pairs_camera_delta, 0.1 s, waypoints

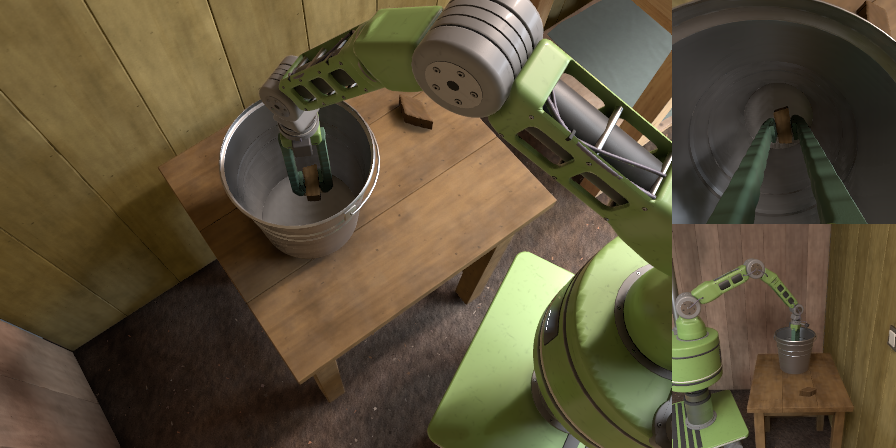R -49 -85 1265, 7 39 92, 99 -14 -1, 29. Camera 1997, -5 -39 -92

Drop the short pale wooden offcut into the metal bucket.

position x=-1 y=+26 z=+64 rotation rx=+0.7 ry=-0.8 rz=-0.3 grip=-29
